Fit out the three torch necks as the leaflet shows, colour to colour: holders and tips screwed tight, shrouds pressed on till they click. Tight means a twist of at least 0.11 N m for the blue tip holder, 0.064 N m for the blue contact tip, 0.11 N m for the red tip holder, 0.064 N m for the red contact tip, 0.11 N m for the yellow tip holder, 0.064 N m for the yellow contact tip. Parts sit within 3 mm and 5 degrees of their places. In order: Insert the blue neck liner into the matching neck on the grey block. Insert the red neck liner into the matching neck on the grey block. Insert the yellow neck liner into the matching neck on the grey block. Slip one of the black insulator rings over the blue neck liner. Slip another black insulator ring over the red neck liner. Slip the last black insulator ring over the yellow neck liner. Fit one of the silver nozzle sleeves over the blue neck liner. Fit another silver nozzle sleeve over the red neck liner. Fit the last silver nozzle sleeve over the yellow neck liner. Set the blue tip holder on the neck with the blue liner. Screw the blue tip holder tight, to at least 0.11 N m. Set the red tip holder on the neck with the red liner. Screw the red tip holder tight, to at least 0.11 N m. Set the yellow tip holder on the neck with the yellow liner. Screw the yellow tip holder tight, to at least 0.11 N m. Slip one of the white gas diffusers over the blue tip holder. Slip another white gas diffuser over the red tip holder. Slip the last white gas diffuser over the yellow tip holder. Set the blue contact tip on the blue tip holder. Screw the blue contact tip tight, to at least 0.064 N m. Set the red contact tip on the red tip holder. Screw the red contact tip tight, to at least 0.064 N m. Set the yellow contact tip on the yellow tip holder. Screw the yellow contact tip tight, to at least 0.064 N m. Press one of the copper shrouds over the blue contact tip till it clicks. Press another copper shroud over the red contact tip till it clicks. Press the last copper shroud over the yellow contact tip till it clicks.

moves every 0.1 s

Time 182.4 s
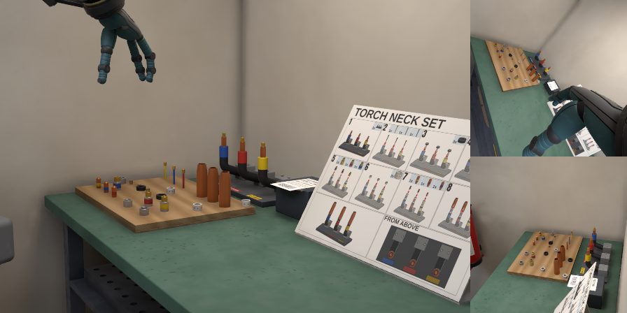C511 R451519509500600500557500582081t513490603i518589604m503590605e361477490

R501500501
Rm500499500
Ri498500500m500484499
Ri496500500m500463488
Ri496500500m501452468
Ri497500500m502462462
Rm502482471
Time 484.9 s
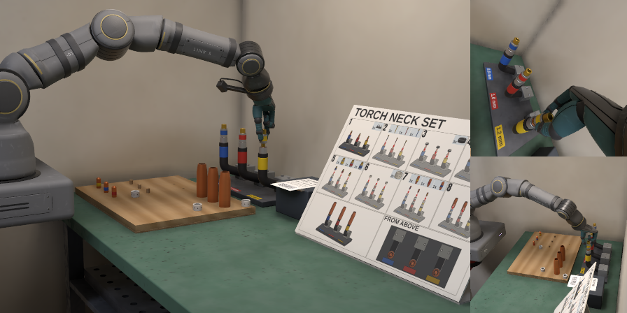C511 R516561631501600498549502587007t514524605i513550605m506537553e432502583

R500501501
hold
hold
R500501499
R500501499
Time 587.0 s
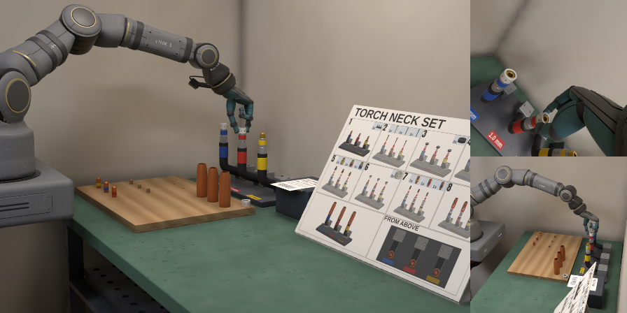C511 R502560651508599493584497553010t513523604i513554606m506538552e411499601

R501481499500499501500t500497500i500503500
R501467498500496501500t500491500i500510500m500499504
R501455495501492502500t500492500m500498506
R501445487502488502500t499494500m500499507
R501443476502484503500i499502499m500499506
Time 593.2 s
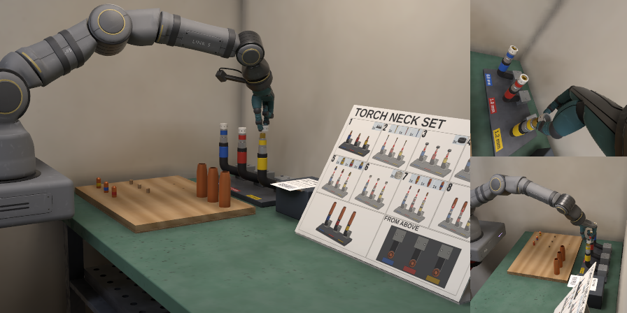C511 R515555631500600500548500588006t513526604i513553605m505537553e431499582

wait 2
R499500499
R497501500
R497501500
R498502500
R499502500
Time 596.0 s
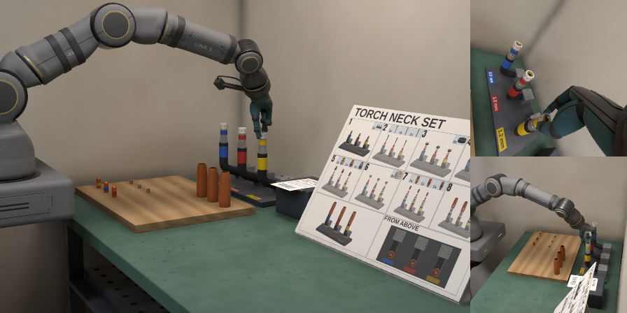C511 R514560631500600500548500588006t513526604i513554605m505537553e434497575

R500499500t500499500i500501500
R500498500t500498500i500502500
R500494500t500498500i500502500
R500487500t500497500i500503500
R496481499t500492500i500507500m500499503
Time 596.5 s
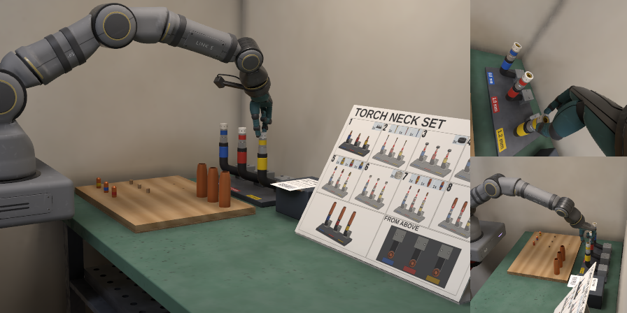C511 R514559631500600500548500588010t512524605i513556605m505537553e434497573

R488479500t500492500m500500505
R474482500m500500505
R456487501m500500505
R442494502i500501500m500500505
R434500502
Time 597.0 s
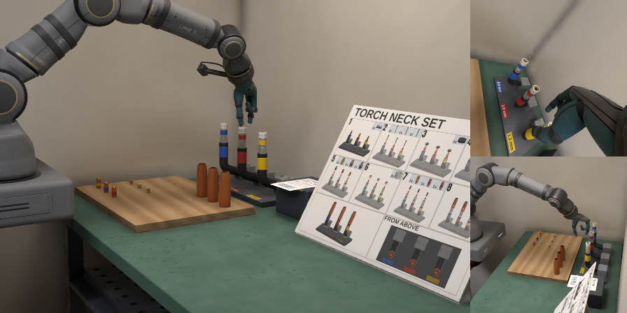C511 R502552631500600500548500587021t512516604i513563605m505537560e425484571

R432505502
R432508501
R432511502
R433513502
R434516502
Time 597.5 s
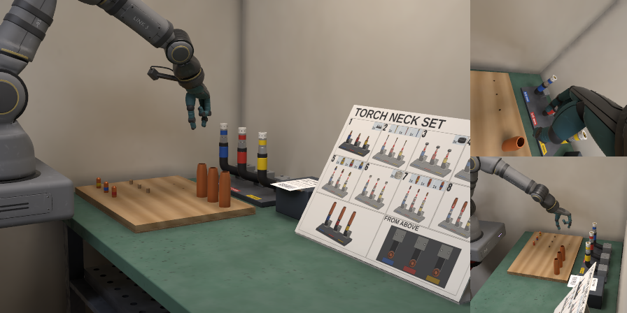C511 R475554632501600500548499587022t512516605i513563605m505537562e407472566

R435518502
R435520502500501501500
R436522502
R437524502
R438528502
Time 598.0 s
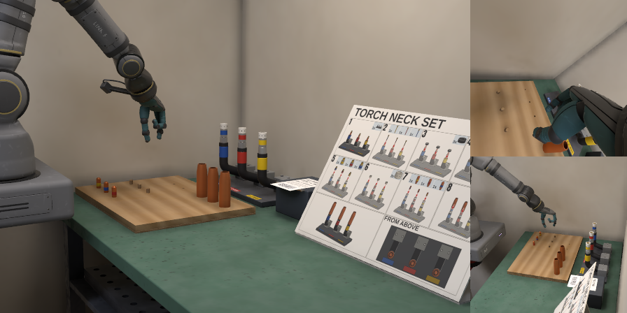C511 R445564634500600500549499587022t512516605i513563605m505537562e396467562

R441532501
R444537501
R450542501
R458547501
R470546501
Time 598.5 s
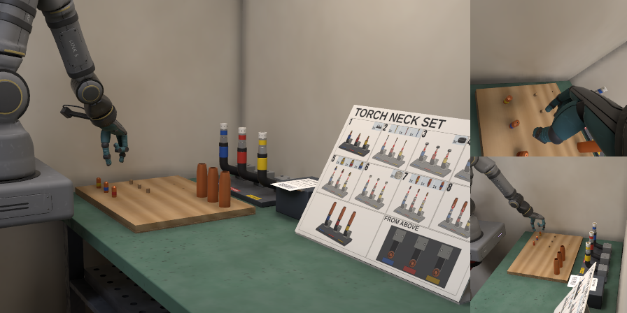C511 R421580634500600500549500587022t512516605i513563605m505537562e398469567

R483539501
R493528500500500500500
R498515500
hold
hold
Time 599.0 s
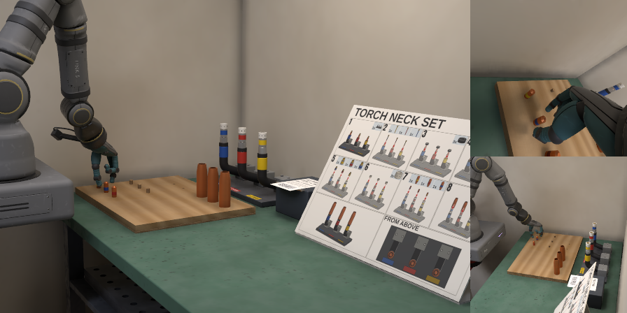C511 R417591635500600500549500587022t512516605i513563605m505537562e407475575

hold
R501504499t500503500i500498500
R501508499t500505500i500495500
R501510499t500505500
R501508500t500505500i500495500
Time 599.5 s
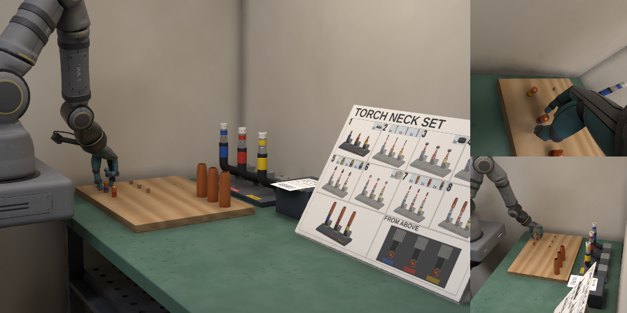C511 R417594635500600500549500587015t512520605i513559605m506537562e408476576

Rt500504500i500495500
Rt500504500i500495500
Rt500504500i500495500
Rt500504500i500495500
Rt500505500i500495500
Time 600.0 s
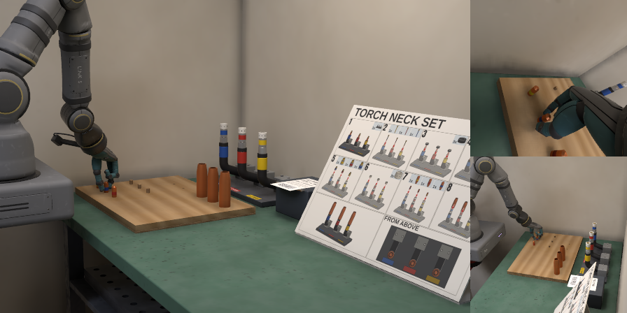C511 R417595635500600500549500587006t513526605i513552606m506537562e409477577

Rt500505500i501494500
Rt500505500i501494500
Rt500501500i500497500
Rt501505498i501495498
Rt501509497i502491496m500500497
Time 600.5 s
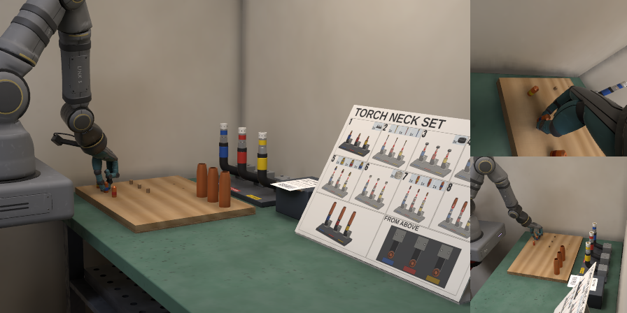C511 R417595635500600500549500587003t513528605i513549606m506537562e409477577

Rt501512496i502489495
R501499499t501511496
R501492499t501511496m500500497
R501483500
R502471501m500500497
